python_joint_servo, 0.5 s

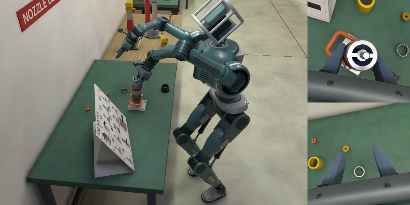R joints 108 66 -93 111 -114 84 64, 531 -354 260, 60 -23 -77, -34 -94 1, 52. L joints 125 -15 -122 86 -84 56 96, 477 -129 157, 53 -3 -85, -5 -100 0, 50. Torso joints 341. Base. Camera 804 1318 1114, -23 -77 -59, -96 30 -1
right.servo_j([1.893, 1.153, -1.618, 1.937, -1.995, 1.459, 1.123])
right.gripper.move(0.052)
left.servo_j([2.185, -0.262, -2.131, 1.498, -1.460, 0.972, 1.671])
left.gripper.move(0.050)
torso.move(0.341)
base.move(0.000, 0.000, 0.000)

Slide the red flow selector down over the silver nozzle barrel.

left.gripper.move(0.063)
